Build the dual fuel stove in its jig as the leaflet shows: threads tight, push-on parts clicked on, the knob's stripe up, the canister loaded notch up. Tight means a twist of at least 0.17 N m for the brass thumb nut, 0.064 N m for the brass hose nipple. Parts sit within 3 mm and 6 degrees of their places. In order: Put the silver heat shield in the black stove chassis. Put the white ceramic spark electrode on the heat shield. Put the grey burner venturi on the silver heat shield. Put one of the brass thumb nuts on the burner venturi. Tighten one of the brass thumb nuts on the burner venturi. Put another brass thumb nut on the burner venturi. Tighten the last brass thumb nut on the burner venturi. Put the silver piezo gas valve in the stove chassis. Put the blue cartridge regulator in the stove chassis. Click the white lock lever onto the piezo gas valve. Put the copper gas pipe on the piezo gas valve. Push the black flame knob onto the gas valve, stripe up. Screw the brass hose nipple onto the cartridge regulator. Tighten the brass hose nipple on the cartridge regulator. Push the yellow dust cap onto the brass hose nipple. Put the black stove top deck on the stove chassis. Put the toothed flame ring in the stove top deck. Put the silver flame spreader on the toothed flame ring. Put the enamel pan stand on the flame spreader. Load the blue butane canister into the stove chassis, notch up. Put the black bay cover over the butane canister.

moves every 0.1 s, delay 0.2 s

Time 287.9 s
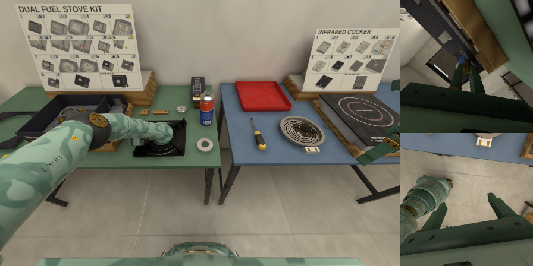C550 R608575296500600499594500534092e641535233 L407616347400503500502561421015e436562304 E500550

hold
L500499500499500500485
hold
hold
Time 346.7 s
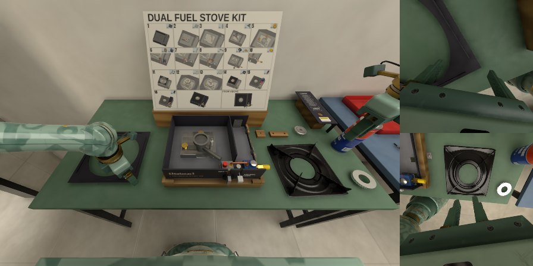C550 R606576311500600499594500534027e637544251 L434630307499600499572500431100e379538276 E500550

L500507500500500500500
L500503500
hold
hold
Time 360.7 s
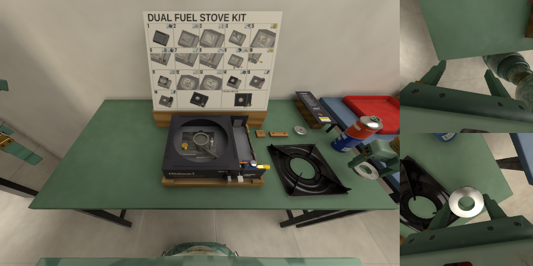C550 R645617307501600500591499459071e640541238 L394575295500600499594499466087e363538233 E500550

R445467510499488501500
R444470510500488501500
R442475510500489500500
R440482511499489500500
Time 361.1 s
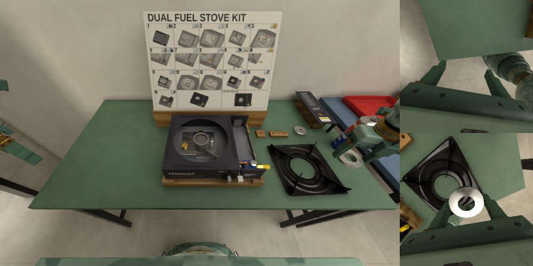C550 R619602311500600500597500477071e640544242 L394575295500600499594499466087e363538233 E500550

R439489512499488501500
R437495512500488501500
R436498511500489500500
R436499511500489500500
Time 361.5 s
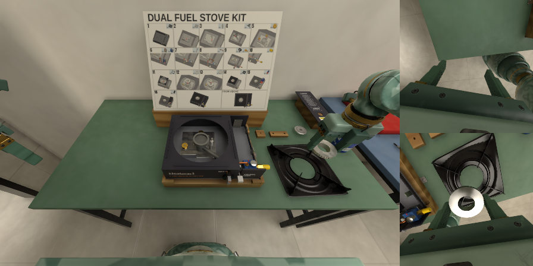C550 R597596315500600499600499491071e636552253 L394575295500600499594499466087e363538232 E500550

R436499512500488501500
R436500512500488501500
R437500511500489501500e461509543
R436499511501489501500e457508541
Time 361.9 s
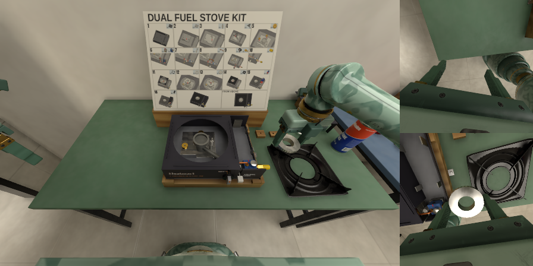C550 R571596320501600499600499508071e625558272 L394575295500600499594499466087e363538232 E500550

R437499511501489501500e454506537
R437500512500488500500e450504535
R438500511500489501500e448504530
R437501511500489501500e446505525
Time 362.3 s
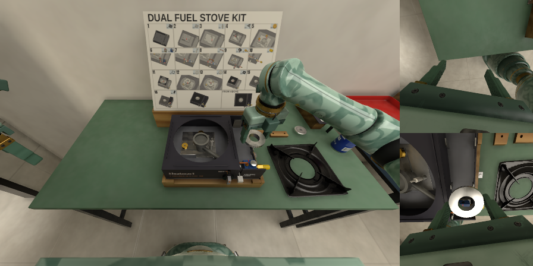C550 R544596325501600499597499524071e607561290 L394575295500600499594499466087e363538233 E500550

R437502511501488501500e445499522
R442508510501489501500
R449512509501490501500
R462514507500492501500
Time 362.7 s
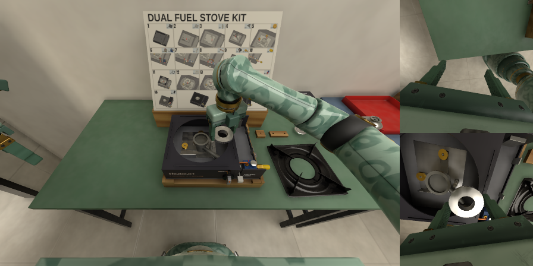C550 R518597329502600499592499540071e584561301 L394575295500600499594499466087e363538232 E500550

R476512505500494501500
R489507502
R498503500
hold
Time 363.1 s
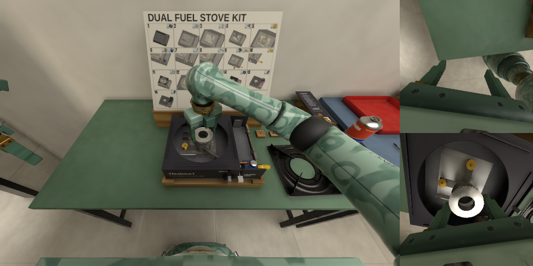C550 R503602332501600499587499550071e568564303 L394575295500600499594499466087e363538232 E500550

hold
hold
hold
R498503502501500500500
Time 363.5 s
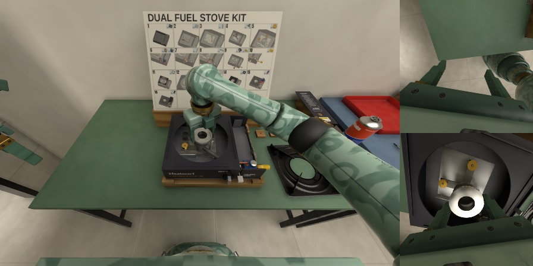C550 R503602332501600500587500550071e567565303 L394575295500600499594499466087e363538232 E500550

R496505503
R497506502
R499505501
R500506500
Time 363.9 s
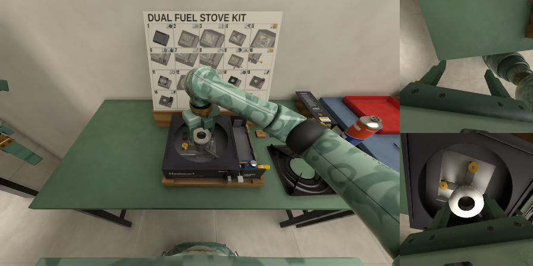C550 R502604333501600500587499550071e566566303 L394575295500600499594499466087e363538232 E500550

R500507499e498509496
R500506499
R500504500
hold
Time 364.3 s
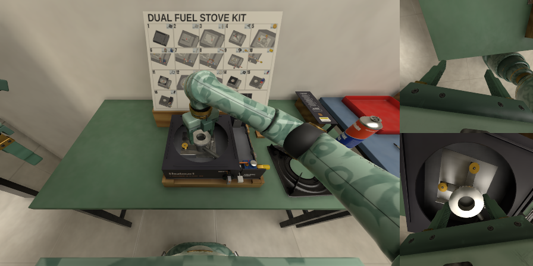C550 R502607333501600500587499550071e565569302 L394575295500600499594499466087e363538232 E500550

hold
hold
R500500499500500500510
R500498499
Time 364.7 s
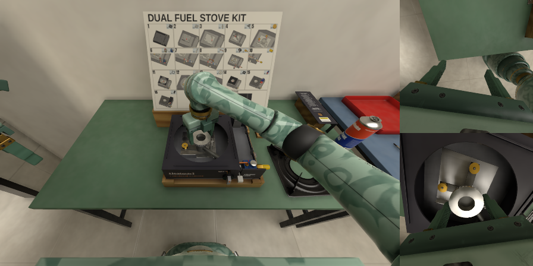C550 R502607333501600500587499550071e565570301 L394575295500600499594499466087e363538233 E500550

R500493500
R501487500
R501481499
R500476499
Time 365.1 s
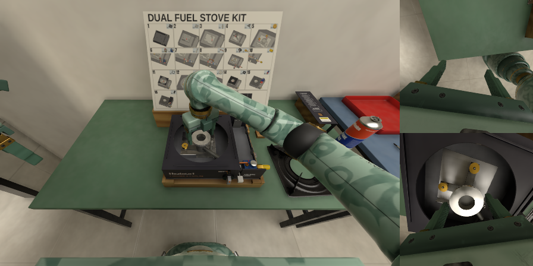C550 R502606333501600500587499550081e565569302 L394575295500600499594499466087e363538232 E500550

R500478500
R500484500
R500492500
hold
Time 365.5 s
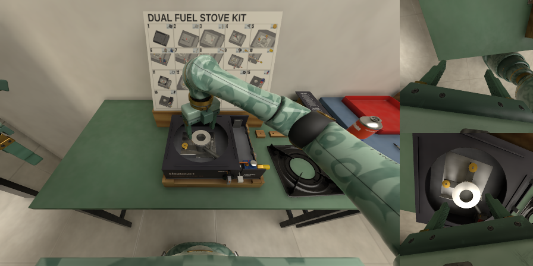C550 R502597333501600500587499550081e566561305 L394575295500600499594499466087e363538232 E500550

hold
hold
R510499502501503500497e507503499
R522499505502506500500e518503498
